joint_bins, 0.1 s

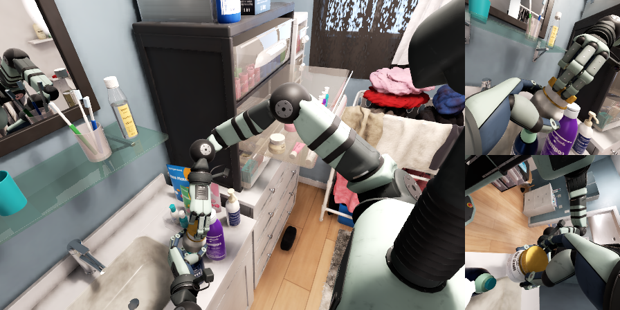R joints 131 4 6 83 -65 -46 -91, 479 -20 242, 19 37 -91, -71 69 13, 46, tips 11 10 105, 21 69 105, 6 68 105, -9 36 47. L joints 91 44 49 121 -38 23 -40, 486 -3 198, 11 -95 -31, -97 -4 -24, 56, tips 9 -6 104, 20 -74 105, 5 -75 106, -9 -36 46. Torso joints 834. Camera 170 263 774, 43 -68 -60, -87 -49 -7

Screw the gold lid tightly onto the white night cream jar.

133 132 126 143 135 147 136 100 128 128 128 128 128 128 128 128 128 128 128 128 128 128 128 128 128 128 128 131 128 128 128 128 128 128 128 128 128 128 128 128 128
